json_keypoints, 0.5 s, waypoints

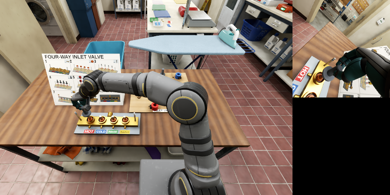R 357 455 1008, 1 6 -100, 24 97 6, 11, tips 13 28 104, 20 53 105, 6 52 105. Base. Camera 17 161 1480, 65 0 -76, 1 -100 0
{"arm": {"points": [356.1, 447.9, 1127.9, 353.7, 439.9, 1007.2, 361.2, 470.4, 1009.1], "thumb": [13.2, 28.5, 103.5], "index": [19.8, 52.7, 104.6], "middle": [5.5, 52.4, 104.5]}, "base": [0.0, 0.0, 0.000]}

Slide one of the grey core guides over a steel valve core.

{"arm": {"points": [354.5, 450.6, 1125.2, 353.5, 448.7, 1004.8, 358.2, 468.1, 1006.2], "thumb": [14.2, 41.3, 99.3], "index": [19.0, 47.3, 103.1], "middle": [5.2, 45.6, 101.8]}, "base": [0.0, 0.2, 0.000]}
